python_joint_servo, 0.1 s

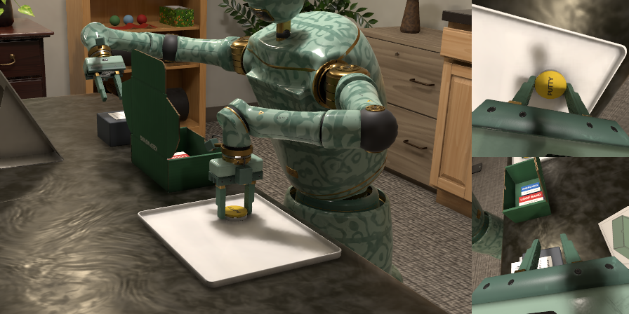R joints 105 70 -67 91 -84 104 -100, 586 -314 823, 0 70 -71, 100 0 0, 40. L joints 112 68 -89 121 120 -106 -4, 522 307 691, 1 0 -100, -100 0 -1, 57. Torso joints 52. Base. Camera 1227 1575 1294, -46 -83 -31, -88 48 3
right.servo_j([1.841, 1.226, -1.164, 1.587, -1.474, 1.807, -1.739])
right.gripper.move(0.040)
left.servo_j([1.954, 1.187, -1.560, 2.111, 2.088, -1.844, -0.063])
left.gripper.move(0.057)
torso.move(0.052)
base.move(0.000, 0.000, 0.000)

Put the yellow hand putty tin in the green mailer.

right.servo_j([1.841, 1.227, -1.164, 1.588, -1.474, 1.807, -1.739])
left.servo_j([1.981, 1.187, -1.555, 2.116, 2.126, -1.874, -0.045])
left.gripper.move(0.052)
